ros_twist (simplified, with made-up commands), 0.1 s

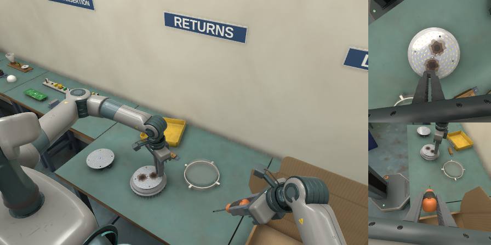R 421 -349 272, 15 55 -82, 97 -26 0, 32. L 543 45 58, 0 0 -100, 37 93 0, 8. Base. Camera -49 -470 968, 65 42 -63, 54 -84 -1

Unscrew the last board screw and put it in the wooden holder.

right_twist: {linear: {x: 0.000, y: 0.000, z: 0.000}, angular: {x: 0.00, y: 0.00, z: 0.00}}
right_gripper: {position: 0.000}
left_twist: {linear: {x: 0.000, y: 0.000, z: 0.000}, angular: {x: 0.02, y: 0.02, z: 2.14}}
left_gripper: {position: 0.000}
cmd_vel: {linear: {x: 0.000, y: 0.000}, angular: {z: 0.00}}
